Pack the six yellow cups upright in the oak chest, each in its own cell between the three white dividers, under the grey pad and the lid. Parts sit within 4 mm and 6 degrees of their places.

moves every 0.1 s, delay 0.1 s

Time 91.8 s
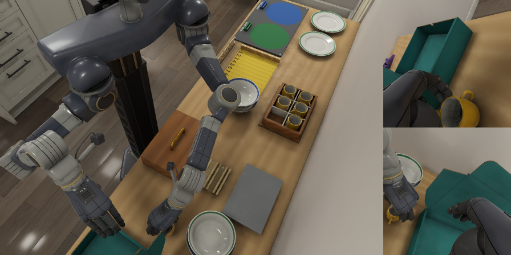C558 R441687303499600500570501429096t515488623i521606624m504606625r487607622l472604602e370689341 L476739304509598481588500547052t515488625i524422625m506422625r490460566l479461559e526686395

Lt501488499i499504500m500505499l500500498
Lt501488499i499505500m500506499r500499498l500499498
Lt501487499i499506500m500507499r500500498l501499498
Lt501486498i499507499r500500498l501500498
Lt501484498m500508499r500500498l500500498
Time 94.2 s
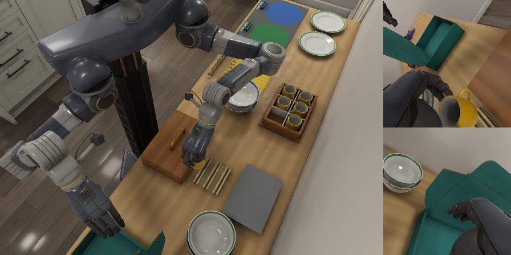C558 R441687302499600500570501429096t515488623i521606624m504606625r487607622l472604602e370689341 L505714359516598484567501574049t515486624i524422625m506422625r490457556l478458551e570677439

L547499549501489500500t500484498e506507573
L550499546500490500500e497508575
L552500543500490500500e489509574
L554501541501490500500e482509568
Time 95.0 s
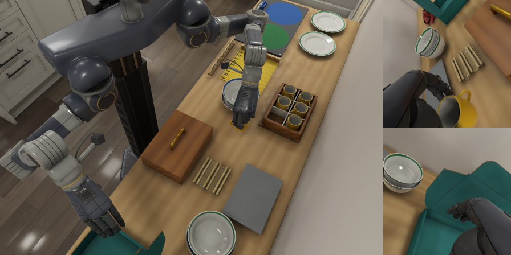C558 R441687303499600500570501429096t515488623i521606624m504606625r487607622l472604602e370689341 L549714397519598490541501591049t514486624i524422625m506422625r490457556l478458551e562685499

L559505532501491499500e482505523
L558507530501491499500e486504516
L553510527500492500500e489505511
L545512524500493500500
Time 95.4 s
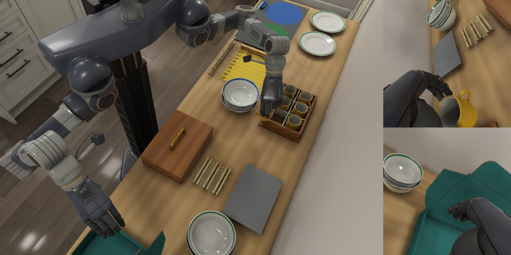C558 R441687303499600500570501429096t515488623i521606624m504606625r487607622l472604602e370689341 L575717411520598493527501596049t514486624i524422625m506422625r490457556l478458551e554688510

L531513517500495499500
L517512509500497499500
L506508504
L501502501
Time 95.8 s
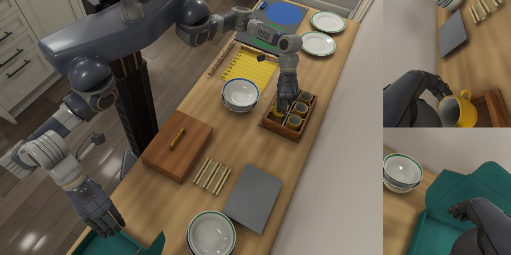C558 R442687303499600500570501429096t515488623i521606624m504606625r487607622l472604602e370689341 L589722418521598494520502598049t514486624i524422625m506422625r490457556l478458551e551691511

hold
hold
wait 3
L498499500
hold
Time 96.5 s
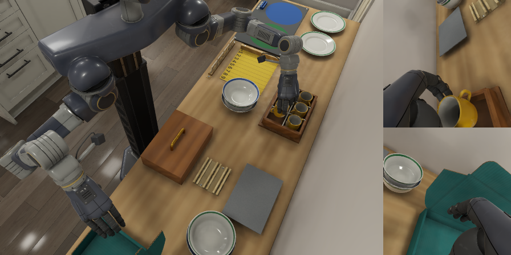C558 R442687303499600500570501429096t515488623i521606624m504606625r487607622l472604602e370689341 L590723419521598494520501598049t514486624i524422625m506422625r490457556l478458551e551691511

hold
hold
L499504501501499500500
L499510502501498500500
L499515502
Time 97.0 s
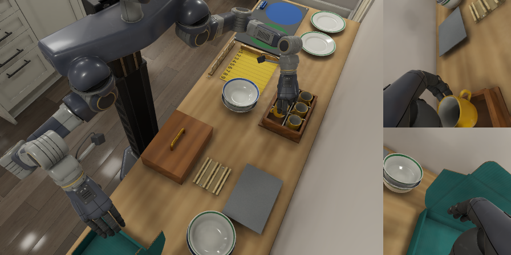C558 R442687303499600500570501429096t515488623i521606624m504606625r487607622l472604602e370689341 L590725419521598496519500598049t514486624i524422625m506422625r490457556l478458551e550692511

L499519501e495508501
L499520501e496508499
L499519501e496509499
L499515501e496508499
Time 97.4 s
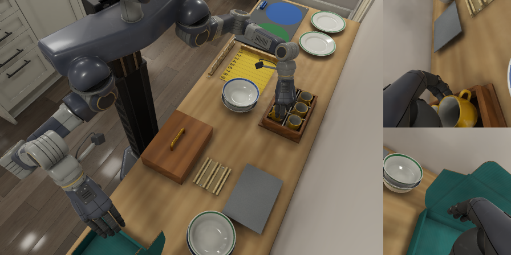C558 R442687303499600500570501429096t515488623i521606624m504606625r487607622l472604602e370689341 L589732419521598496518500598049t514486624i524422625m506422625r490457556l478458551e548695511

L499510501e497505500
L499505501
hold
Lt502485498m501507499
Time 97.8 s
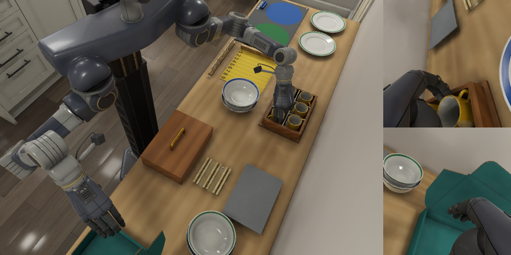C558 R441687303499600500570501429096t515488623i521606624m504606625r487607622l472604602e370689341 L589737419521598496518501598049t514486624i524422625m506422625r490457556l478458551e547698511

hold
Lt501489499i499506499m501506499
L499500501500500501500t500496500i500502500m500502500
L500499501t500501500i500499500m499500500
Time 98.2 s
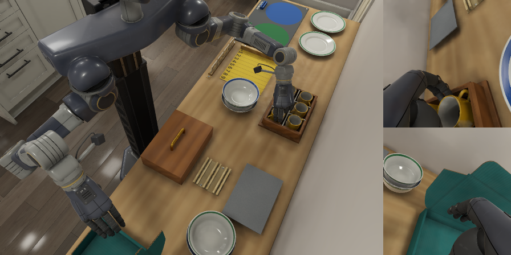C558 R441687302499600500570501429096t515488623i521606624m504606625r487607622l472604602e370689341 L589737419521598496518501598050t514487624i524422625m506422625r490457556l478458551e547698511

Lt500502500i500498500m499498500
L499497500t500503500i500497500m500497500
L499490500t500504500i500496500m500496500
L498483500500499500500t500507500i500491500m500491500r500502503l501502502
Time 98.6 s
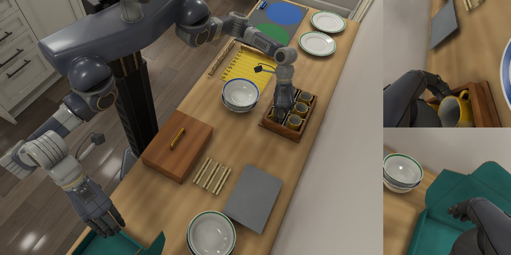C558 R442687303499600500570501429096t515488623i521606624m504606625r487607622l472604602e370689341 L589736419520598496518501598055t514490624i524420625m506419625r490457556l478458551e547698511

L491486497501491500500t501506500r500501503l501503503
L483494493504482501500t501503500m501495500r500502506l501502506
L476499489505474502500r500501505
L473499486505469503500r500500504l500500503
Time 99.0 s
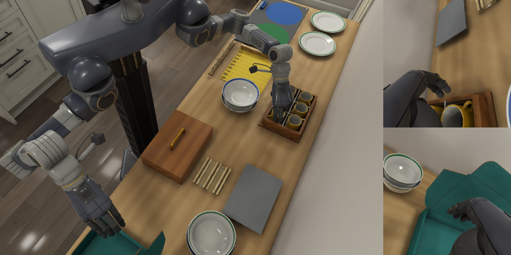C558 R441687303499600500570501429096t515488623i521606624m504606625r487607622l472604602e370689341 L584732417519598503500497600069t515496624i524412625m506411625r490459562l479461556e549695512

L473499485505467504500r500500502l500500502
L474499483505466504500r500500502l500500502e527495469
L476499482504465505500e529497459
L478499482503464505500r500501501
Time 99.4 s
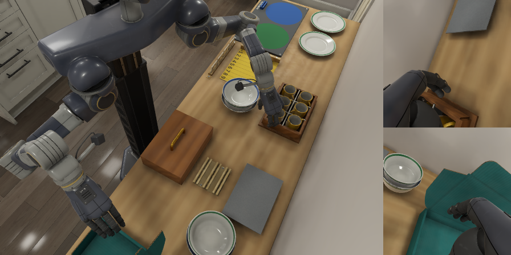C558 R441687303499600500570501429096t515488623i521606624m504606625r487607622l472604602e370689341 L573732410508598518453488587070t515496624i524411625m507411625r490459565l479461559e557692503

L481500481503464506500r500501501
L484500479502464507500
L487500478501465507500e513503446
L490501477501465506500e513490452
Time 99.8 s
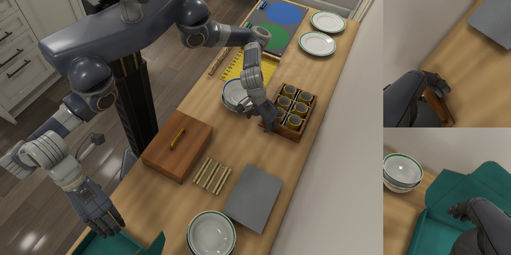C558 R441687302499600500570501429096t515488623i521606624m504606625r487607622l472604602e370689341 L564732401488597521416479551070t515496624i524411625m507411625r490460566l479461559e566694481

L493501476500465506500e512478456
L495501475499465507500e510473461
L499502473498464507500e507473464
L502502471497464506500e504474467
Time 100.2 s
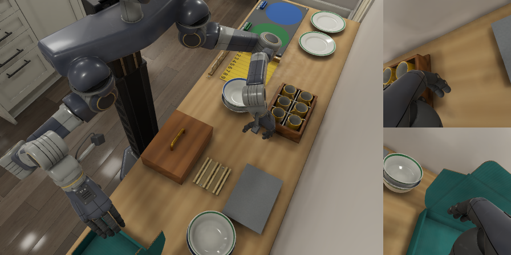C558 R441687302499600500570501429096t515488623i521606624m504606625r487607622l472604602e370689341 L561732389470595509405470502070t515496624i524411625m507411625r490460566l479461559e571687462

L505502470496465505500e501476469
L507503468495465504500e497489469
L509504467495464504500e494502472
L510505466494465504500e492507472
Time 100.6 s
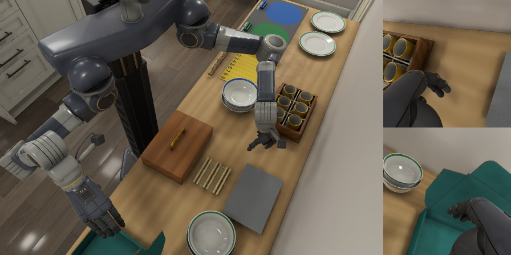C558 R441687302499600500570501429096t515488623i521606624m504606625r487607622l472604602e370689341 L564734372464592483423461450070t515496624i524411625m507411625r490460566l479461559e571679445

L510507468494467503500
L510509471495470501500
L508510479496478500500
L505510487497486500500
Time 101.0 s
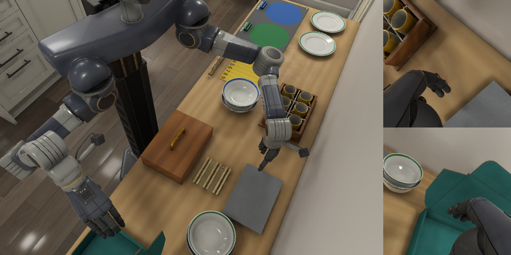C558 R441687302499600500570501429096t515488623i521606624m504606625r487607622l472604602e370689341 L568737359473589464449455427070t515496624i524411625m507411625r490460566l479461559e568682436

L502506494498493500500
hold
hold
hold
hold
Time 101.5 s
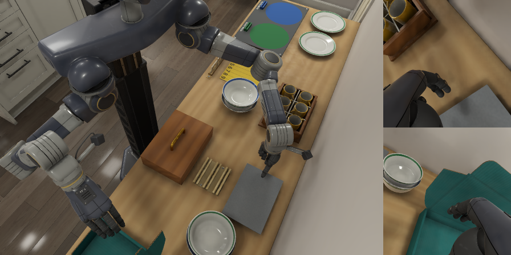C558 R441687302499600500570501429096t515488623i521606624m504606625r487607622l472604602e370689341 L569739357476588460456453423070t515496624i524411625m507411625r490460566l479461559e566684433

L500500502
L501500502
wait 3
L500502501499499501500t500492500i500508500m500508500
L500504501t500488500i500513500m500512500
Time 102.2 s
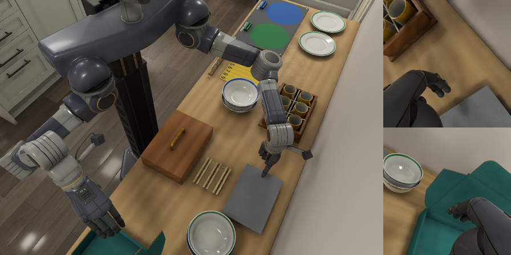C558 R441687302499600500570501429096t515488623i521606624m504606625r487607622l472604602e370689341 L569740357476588460456453424069t515495624i524412625m507411625r490460566l479461559e566684434

L500507502498500501500t500488500i500512500m500512500
L500508502497500501500t500489500i500512500m500512500
L500509501497500501500t500491500i500505500m500505500
L500509501498500501500t500498500i500504500m500505500
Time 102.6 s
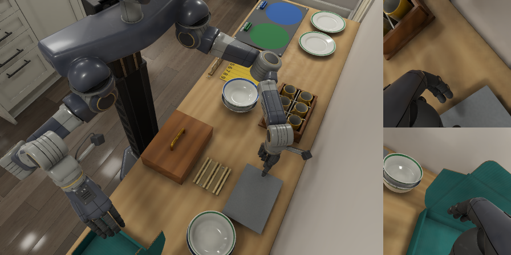C558 R441687302499600500570501429096t515488623i521606624m504606625r487607622l472604602e370689341 L569742357475587457457450425041t515482624i524426625m507425626r490460566l479461559e566686435

L500510501498500501500t500497500
L500508499497500501500t500497499i499503499m500503499e500503503
L498505497497500501500t501486497i499507499m500507498r500499498l500499498
L497501497497500501500t500497500i500501500m500502500r499500500l501500500
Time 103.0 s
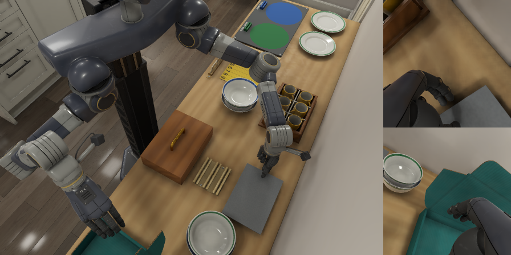C558 R441687302499600500570501429096t515488623i521606624m504606625r487607622l472604602e370689341 L569747356473585454458447426031t515477624i524431625m506430625r490460566l479461559e566688436

L497500497498500501500t501491499i500504500m500504499r500500498l500500499
L498499497498500501500t499506502i500497501m500496501r500500501l500500501
L497499496498500502500l500500501
L497499496498500502500t499507501
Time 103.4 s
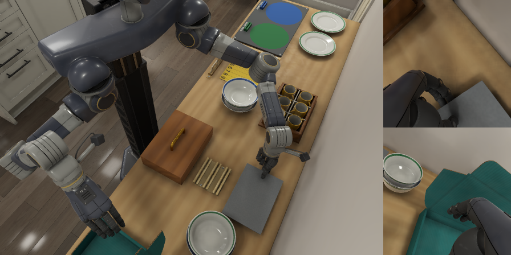C558 R441687302499600500570501429096t515488623i521606624m504606625r487607622l472604602e370689341 L568747354472583451459444428020t516469624i523434625m507434624r490460565l478461558e566689436

L497500497498500501500m500499500
L498499498
L499499500499500500500
hold
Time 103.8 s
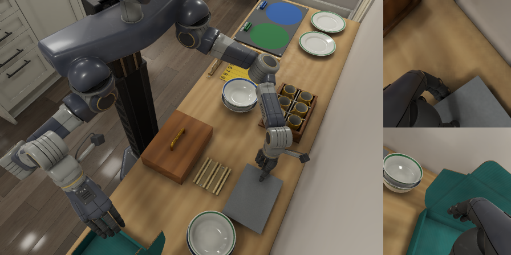C558 R441687302499600500570501429096t515488623i521606624m504606625r487607622l472604602e370689341 L566747352471581449460441430030t515476625i523431626m507431625r490460566l479461560e565690436

hold
L500498501t500494500i500506500m500505500
L500497501501500499500
L501496502499500501500t500494500i500506500m500505500
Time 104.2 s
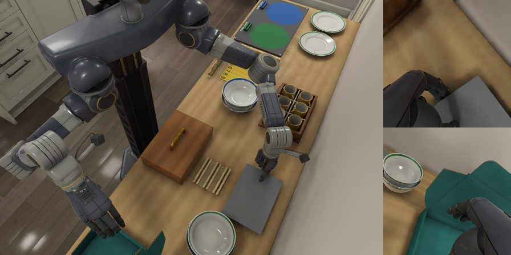C558 R441687302499600500570501429096t515488623i521606624m504606625r487607622l472604602e370689341 L567747352471581449460441430027t515475625i523433626m507432625r490460566l479461560e566690436

L502496504495500503500t500495500i500506500m500505500
L502495506490500505500t500495500i500506500m500505500
L502493506487500507500t500495500m500505500
L502493506484500509500t500500499i500500499m500505500e502515530
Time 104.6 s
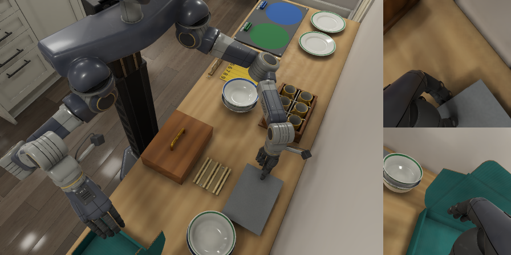C558 R441687302499600500570501429096t515488623i521606624m504606625r487607622l472604602e370689341 L567745352468576443462435434013t515468625i524440626m507439625r490460566l479461560e567692441

L502493505482500511500m500505500e500517532
L502494505481500512500t500502500m500505500
L502495504481500511500m500505500
L501496503482500510500t500498500i500501500m500501499
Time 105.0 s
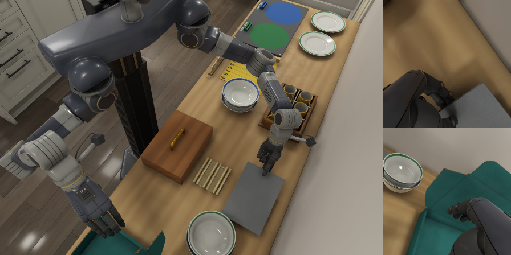C558 R441687302499600500570501429096t515488623i521606624m504606625r487607622l472604602e370689341 L567741354458553427474415454010t515468624i524441625m507445625r490460566l479461560e566700454

L500497502484500509500t501490498i499505499m499504498r500500498l500500499
L500498501488500506500t500494500i500504500m500502500r500500501l501500500
L500498501492500504500t500501501i500503501m500499501r500500501
L500498501t500501500i501499500m500499500l500500501
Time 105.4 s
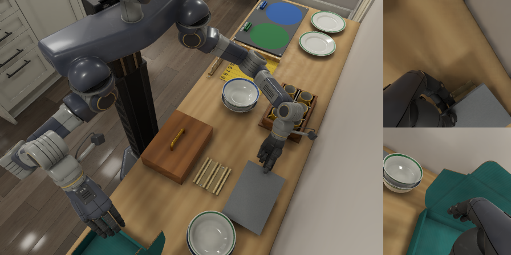C558 R441687302499600500570501429096t515488623i521606624m504606625r487607622l472604602e370689341 L568739354453529417485404475002t515463624i523444625m506448625r490460565l479461559e561709462

Lt501493498i500501499m500503498r500500499l500500499
Lt501485495i499505498m499508497r500500497l500500497
Lt502482494i498507498m499510496
Lt501485494i498507497r500500497l501500497
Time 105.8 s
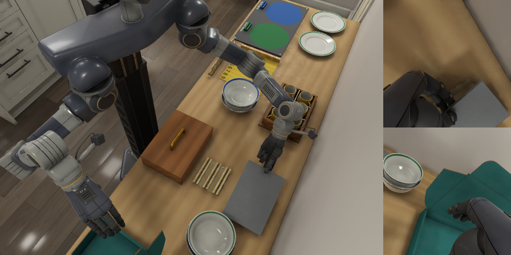C558 R441687302499600500570501429096t515488623i521606624m504606625r487607622l472604602e370689341 L568738354452526416487403478000t516461624i524445625m506448625r490460565l479461558e560710463

Lr500500497
L499495501r500500497l501499498
L499486501r500500497l500500498
L500474507r500500497l500500498e507489504
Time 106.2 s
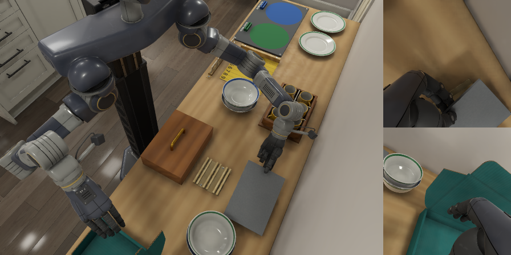C558 R441687302499600500570501429096t515488623i521606624m504606625r487607622l472604602e370689341 L568738354452526416487403478000t516461624i523445624m506449625r490460561l479461555e561710463

L500463517e508486512
L500461533500500499500t500485495r500499498l500499498e505489524
L500467549500501498500e499495536
L501475559500501498500e492500544
